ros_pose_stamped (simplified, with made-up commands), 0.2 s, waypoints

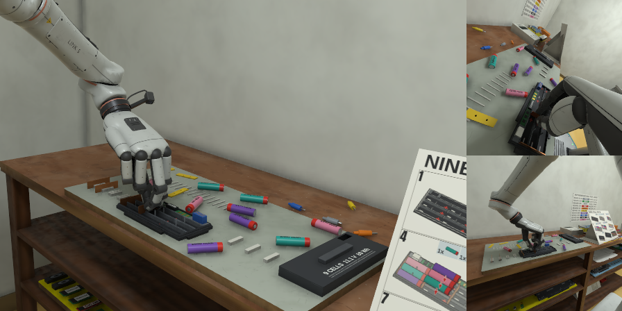R 541 52 47, 0 -9 -100, -11 -99 9, 0, tips 21 56 176, 33 74 178, 9 75 177, -14 61 80, -31 60 72. Base. Camera -110 -701 437, 74 61 -28, 64 -76 5
pose: {position: {x: 0.5414, y: 0.0525, z: 0.0475}, orientation: {x: 0.997, y: -0.054, z: 0.003, w: 0.046}}
gripper: {position: 0.0000}
thumb: {thumb_x: 0.0213, thumb_y: 0.0559, thumb_z: 0.1759}
index: {index_x: 0.0334, index_y: 0.0737, index_z: 0.1778}
middle: {middle_x: 0.0090, middle_y: 0.0748, middle_z: 0.1775}
ring: {ring_x: -0.0141, ring_y: 0.0609, ring_z: 0.0795}
little: {little_x: -0.0313, little_y: 0.0597, little_z: 0.0724}
base: {forward: 0.0000, left: 0.0000, turn_left: 0.000}

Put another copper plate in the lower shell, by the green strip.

pose: {position: {x: 0.5417, y: 0.0524, z: 0.0474}, orientation: {x: 0.997, y: -0.054, z: 0.003, w: 0.046}}
thumb: {thumb_x: 0.0214, thumb_y: 0.0555, thumb_z: 0.1758}
index: {index_x: 0.0334, index_y: 0.0752, index_z: 0.1779}
middle: {middle_x: 0.0089, middle_y: 0.0763, middle_z: 0.1775}
ring: {ring_x: -0.0143, ring_y: 0.0613, ring_z: 0.0792}
little: {little_x: -0.0307, little_y: 0.0597, little_z: 0.0725}
